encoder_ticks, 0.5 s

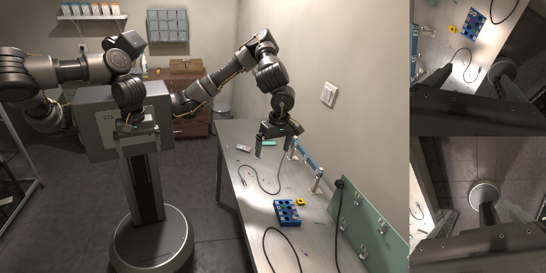R joints 133 -2 -82 112 -76 41 -147, 315 33 307, 0 0 -100, 0 -100 0, 110. L joints -11 130 12 114 -70 35 128, 390 499 257, 0 0 -100, 0 -100 0, 110. Torso joints 670. Base. Camera 955 53 757, -80 26 -55, 30 95 1
3557,2026,1121,3328,1180,2516,375,110,1925,3531,2188,3340,1248,2446,3507,110,670,0,0,2048

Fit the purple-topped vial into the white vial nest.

3556,2026,1119,3326,1180,2516,372,110,1882,3530,2187,3314,1273,2428,3457,66,670,0,0,2048
